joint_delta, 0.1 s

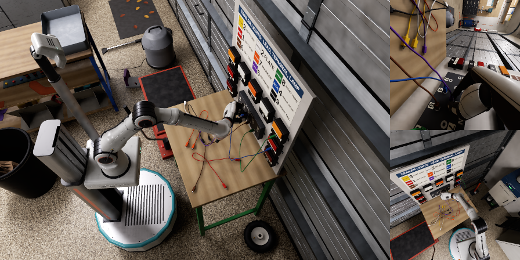R joints -6 39 90 -72 -53 1, 823 245 179, 83 24 -50, -28 96 -1, 0, tips 22 51 176, 23 81 178, 10 64 89, -14 61 79, -31 60 72. Torso joints 578. Base. Camera 557 -707 1564, -2 53 -85, 100 -5 -5

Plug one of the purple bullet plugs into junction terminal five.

R501494509505499494500t500504499i501495499m500499504r500499504l501498504 B500500500
